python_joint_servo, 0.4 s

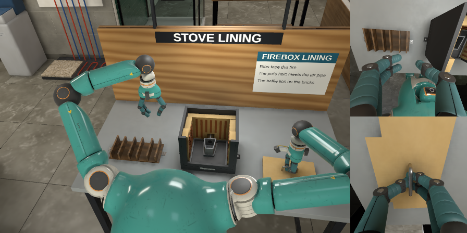R joints 109 116 -95 120 102 -77 26, 360 -447 45, -1 0 -100, 100 0 -1, 0, tips 0 -1 142, 12 3 144, -12 2 145. L joints 148 68 -92 102 -52 95 -25, 420 137 271, 0 -1 -100, 0 -100 1, 29, tips 0 23 145, 12 -23 147, -12 -22 146. Torso joints 425. Base. Camera -442 -158 1038, 73 17 -66, 17 -98 -7
right.servo_j([1.894, 2.017, -1.661, 2.098, 1.772, -1.353, 0.450])
right.gripper.move(0.000)
right.move_thumb(0.000, -0.001, 0.142)
right.move_index(0.012, 0.003, 0.144)
right.move_middle(-0.012, 0.002, 0.145)
left.servo_j([2.576, 1.182, -1.608, 1.785, -0.914, 1.665, -0.440])
left.gripper.move(0.029)
left.move_thumb(0.000, 0.023, 0.145)
left.move_index(0.012, -0.023, 0.147)
left.move_middle(-0.012, -0.022, 0.146)
torso.move(0.425)
base.move(0.000, 0.000, 0.000)

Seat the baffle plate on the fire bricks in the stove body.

right.servo_j([1.898, 2.020, -1.655, 2.098, 1.776, -1.360, 0.449])
right.gripper.move(0.001)
right.move_thumb(0.000, 0.016, 0.130)
right.move_index(0.012, -0.012, 0.136)
right.move_middle(-0.012, -0.015, 0.135)
left.servo_j([2.576, 1.183, -1.609, 1.787, -0.914, 1.664, -0.440])
left.move_index(0.012, -0.023, 0.146)
